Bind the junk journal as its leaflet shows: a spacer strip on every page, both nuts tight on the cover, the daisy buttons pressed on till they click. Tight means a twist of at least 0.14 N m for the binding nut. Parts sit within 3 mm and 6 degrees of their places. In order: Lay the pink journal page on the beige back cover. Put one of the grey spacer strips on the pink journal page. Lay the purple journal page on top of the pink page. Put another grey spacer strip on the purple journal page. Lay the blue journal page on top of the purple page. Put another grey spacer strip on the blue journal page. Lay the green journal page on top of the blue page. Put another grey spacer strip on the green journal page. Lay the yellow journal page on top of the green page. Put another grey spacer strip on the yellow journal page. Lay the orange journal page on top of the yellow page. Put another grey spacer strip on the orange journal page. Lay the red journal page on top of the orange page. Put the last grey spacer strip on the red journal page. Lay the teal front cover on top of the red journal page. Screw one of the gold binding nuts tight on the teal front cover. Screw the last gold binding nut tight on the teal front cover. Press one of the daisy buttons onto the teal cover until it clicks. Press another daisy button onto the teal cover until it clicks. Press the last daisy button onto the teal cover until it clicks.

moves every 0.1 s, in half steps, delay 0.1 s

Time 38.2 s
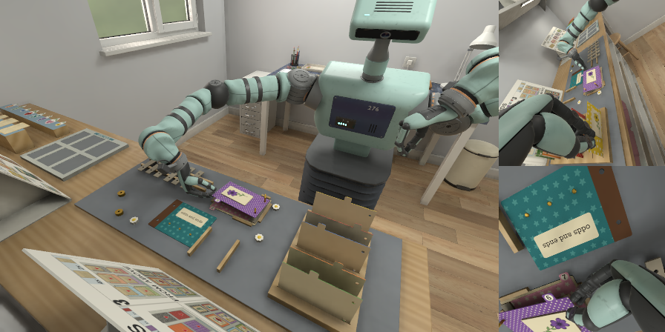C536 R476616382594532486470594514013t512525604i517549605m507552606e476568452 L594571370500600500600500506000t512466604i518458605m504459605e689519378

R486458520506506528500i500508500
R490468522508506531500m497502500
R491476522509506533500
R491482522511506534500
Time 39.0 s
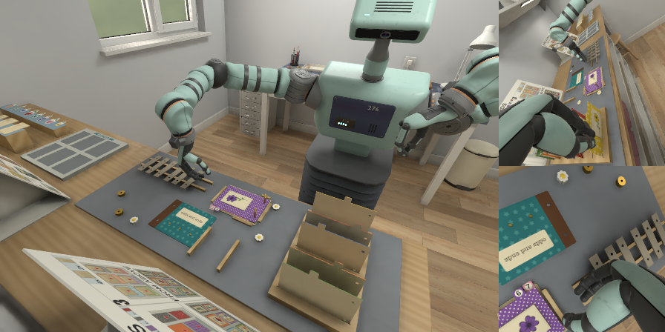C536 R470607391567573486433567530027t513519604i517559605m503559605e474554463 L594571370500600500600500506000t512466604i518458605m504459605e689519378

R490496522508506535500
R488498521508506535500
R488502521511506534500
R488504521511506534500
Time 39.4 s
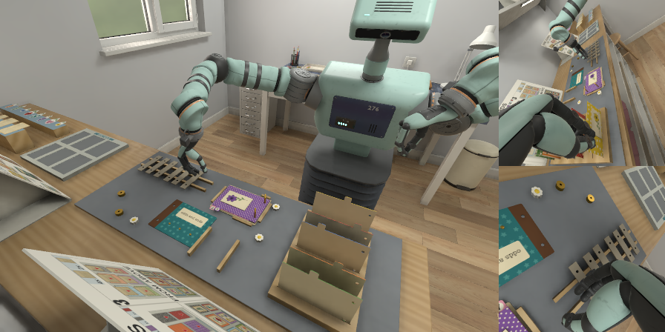C536 R466608396545589489419545537027t513519604i517559605m503559605e475551466 L594571370500600500600500506000t512466604i518458605m504459605e689519378

R486506520511506534500
R486508520511506534500e505492491
R488514521511506534500e504492491
R488520521509506533500
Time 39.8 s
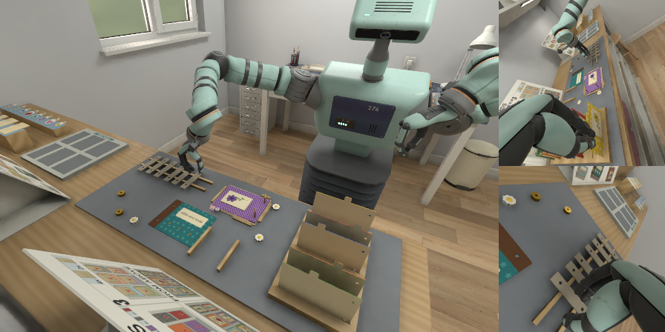C536 R462611401520598495412520544027t513519604i517559605m503559605e475549466 L594571370500600500600500506000t512466604i518458605m504459605e689519378

R487528518508506531500
R489532517507504526500
R494520511505502515500
R500506506
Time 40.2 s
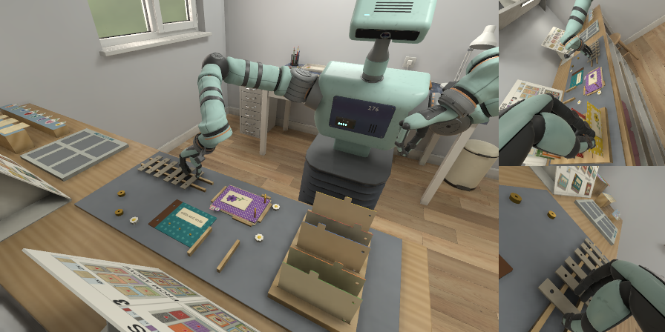C536 R458617404499600501412499548027t513519604i517559605m503559605e475550464 L594571370500600500600500506000t512466604i518458605m504459605e689519378

hold
hold
R500508500499500502500
R500520500
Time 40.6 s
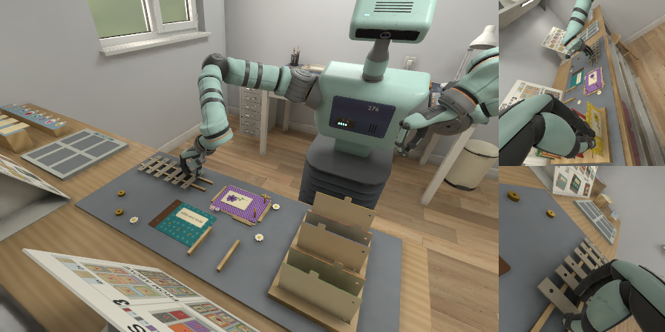C536 R458618405498600501412498548027t513519604i517559605m503559605e475550464 L594571370500600500600500506000t512466604i518458605m504459605e689519378

R500520500
R500516500500502500500
R501508503
hold
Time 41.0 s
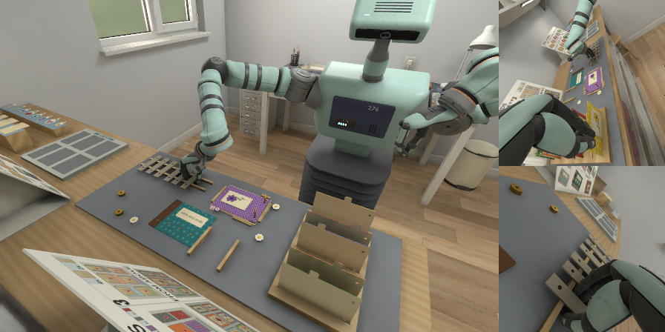C536 R458622405498600501413498549027t513519604i517559605m503559605e475552462 L594571369500600500600500506000t512466604i518458605m504459605e689519378

hold
hold
Rt500505500i500496500m500495500
hold
Rm500494499
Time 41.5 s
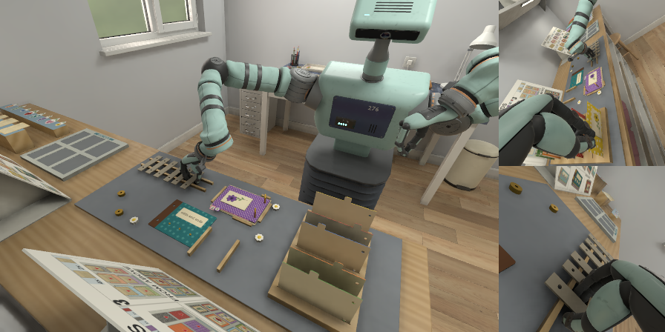C536 R458623405498600501413498549023t513521604i517557605m503557606e475552462 L594571370500600500600500506000t512466604i518458605m504459605e689519378

Rt500504500i500496500m500497499
Rt500501500i501500500m500499500
Rt500504499i500498500m500499500
R502488501
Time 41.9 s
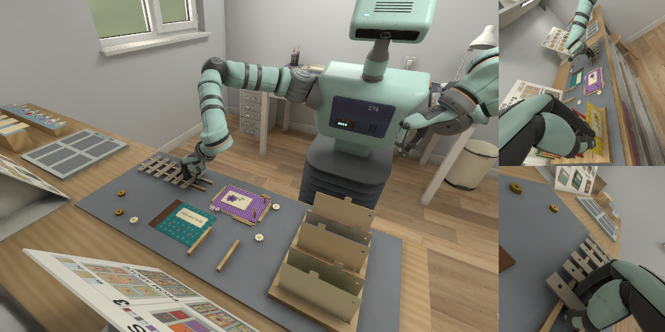C536 R458623405498600501413498549018t513524605i518555605m503554605e475552462 L594571370500600500600500506000t512466604i518458605m504459605e689519378

R502470501t500505499i500497499m500497499
R510450497
R523438490
R545446477
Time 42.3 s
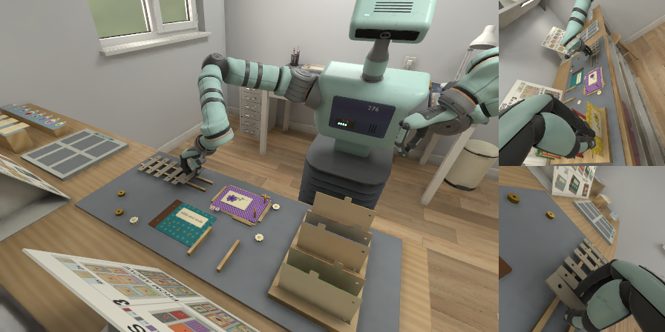C536 R459615404498600501413498549017t513524604i518554605m503553605e475550463 L594571370500600500600500506000t512466604i518458605m504459605e689519378

R568472462
R582490452
R585498451
R585498451e529492423
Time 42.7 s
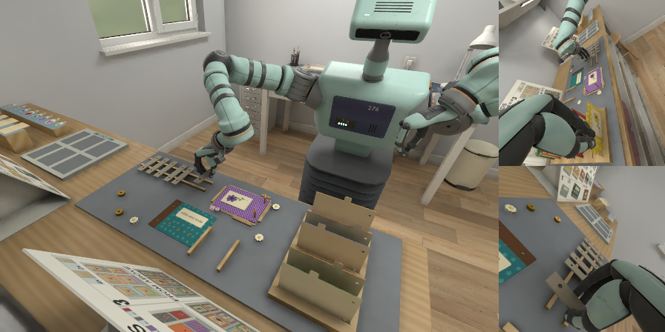C536 R474610395498600501413497549017t513524604i518554605m503553605e478546454 L594571369500600500600500506000t512466604i518458605m504459605e689519378

R586496453
R586494453
R584496453e545494425
R585498451e552494426
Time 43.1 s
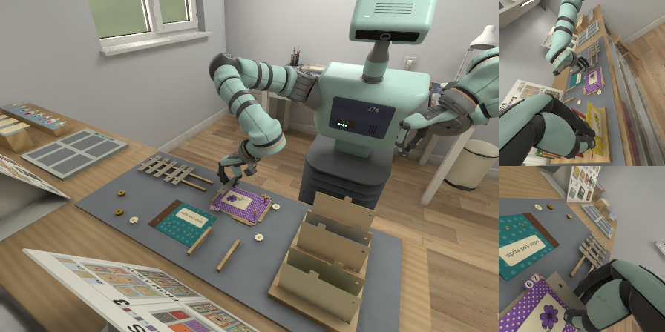C536 R490610385497600501413497549017t513524604i518554605m503553605e485544438 L594571369500600500600500506000t512466604i518458605m504459605e689519378

R584500453e552504430
R572506461e546514440
R553510473e533516459
R531510486
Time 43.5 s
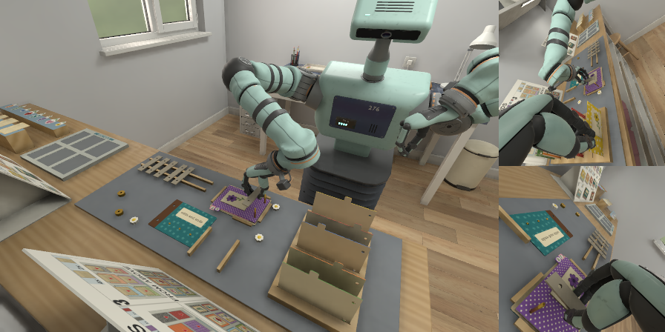C536 R509611374497600502413497549017t513524604i518554605m503553605e496544423 L594571369500600500600500506000t512466604i518458605m504459605e689518378

R510504495
hold
hold
hold
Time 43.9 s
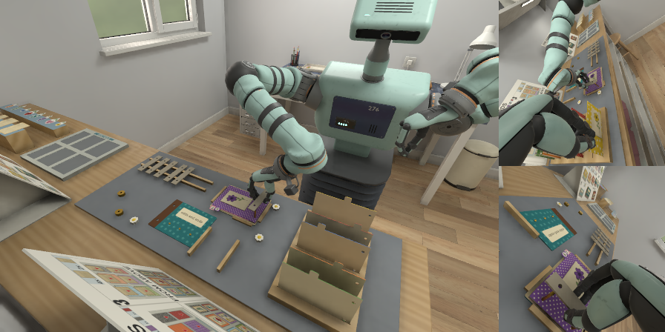C536 R512613372498600501413497549017t513524604i518554605m503553605e498546420 L594571369500600500600500506000t512466604i518458605m504459605e689519378

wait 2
R499498502500502500500
hold
R499498504
hold
